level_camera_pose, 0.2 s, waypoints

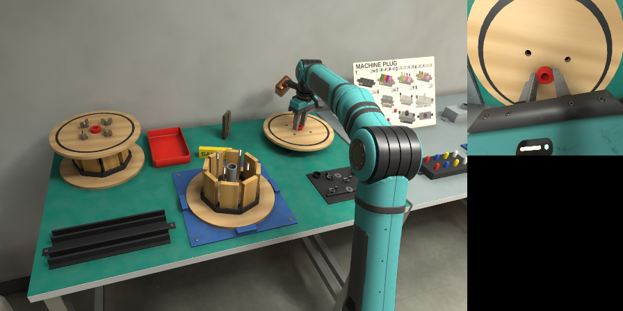R 290 660 1101, 0 100 0, -76 0 -65, 31. Camera 728, 3 60 80, 100 -5 0
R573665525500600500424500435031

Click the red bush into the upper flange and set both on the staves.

R572657525500600500424500435022
